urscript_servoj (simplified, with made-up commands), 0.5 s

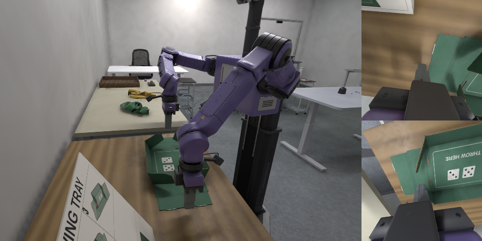R joints 103 19 72 97 74 89 62, 462 -4 108, 1 0 -100, 21 98 0, 0. L joints 126 26 1 82 -14 -50 0, 550 413 37, 1 5 -100, -22 -98 -5, 0. Torso joints 706. Base. Camera 789 846 495, -39 -85 -36, -91 40 4
right: servoj([1.8032, 0.3257, 1.2538, 1.6989, 1.2985, 1.5509, 1.0756])
right: rq_move(255)
left: servoj([2.1944, 0.4552, 0.0161, 1.4274, -0.2434, -0.8716, -0.0074])
left: rq_move(255)
set_torso([0.706])
set_base([0.000, 0.000, 0.0000])

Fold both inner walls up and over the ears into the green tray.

right: servoj([1.7700, 0.6053, 1.0972, 1.9274, 1.1769, 1.4507, 1.0786])
left: servoj([2.1945, 0.4518, 0.0143, 1.4289, -0.2456, -0.8676, -0.0045])
